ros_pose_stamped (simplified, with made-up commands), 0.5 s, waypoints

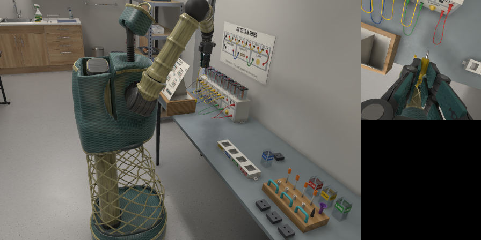R 566 172 437, 2 1 -100, 13 -99 0, 12. Base. Camera -146 -1508 957, 28 84 -46, 96 -29 5
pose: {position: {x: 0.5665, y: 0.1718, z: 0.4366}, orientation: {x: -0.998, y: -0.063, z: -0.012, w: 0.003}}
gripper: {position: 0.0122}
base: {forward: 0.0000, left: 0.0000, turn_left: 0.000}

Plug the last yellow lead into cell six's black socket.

pose: {position: {x: 0.5655, y: 0.1753, z: 0.4361}, orientation: {x: -0.998, y: -0.056, z: -0.012, w: 0.006}}
gripper: {position: 0.0000}
